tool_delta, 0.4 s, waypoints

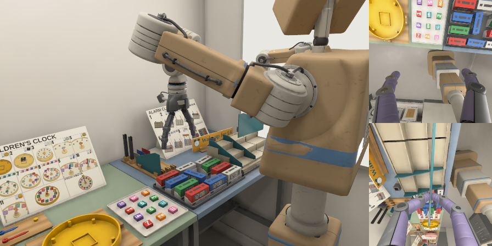R 332 374 1359, -28 93 -23, 64 0 -77, 0, tips 0 -7 145, 0 7 146. L -26 297 829, 0 100 0, 62 0 78, 126, tips 0 75 146, 0 -74 147. Base. Camera 636, -1 29 96, 100 3 0

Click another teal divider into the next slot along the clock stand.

R508480502516499539500t500515493i500478488 L500500500500500500500
